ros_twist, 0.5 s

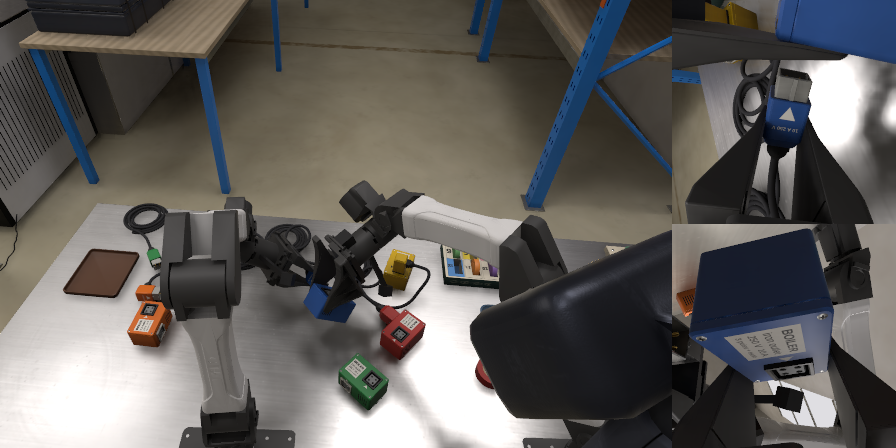R 292 163 125, -56 75 -36, -83 -53 18, 55. L 375 185 88, 23 -75 -62, -47 47 -75, 26. Camera -239 135 817, 73 1 -68, 2 -100 2

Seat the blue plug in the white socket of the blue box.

right_twist: {linear: {x: 0.000, y: -0.001, z: 0.002}, angular: {x: 0.06, y: 0.00, z: 0.02}}
right_gripper: {position: 0.045}
left_twist: {linear: {x: -0.009, y: -0.007, z: 0.003}, angular: {x: -0.01, y: -0.01, z: -0.01}}
left_gripper: {position: 0.016}
